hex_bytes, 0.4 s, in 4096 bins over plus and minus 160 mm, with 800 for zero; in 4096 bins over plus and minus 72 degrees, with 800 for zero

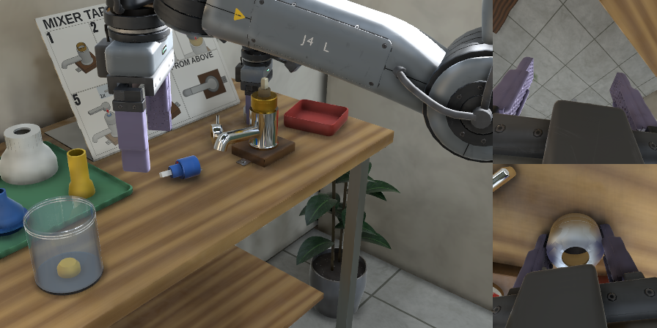R 24 585 1313, 1 100 0, 28 0 96, 58. L -112 319 644, 0 100 0, 12 0 99, 94. Base. Camera 1453, 0 48 88, 100 0 0

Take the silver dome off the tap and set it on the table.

8017FF81D800800800356800800800800800800000800800800
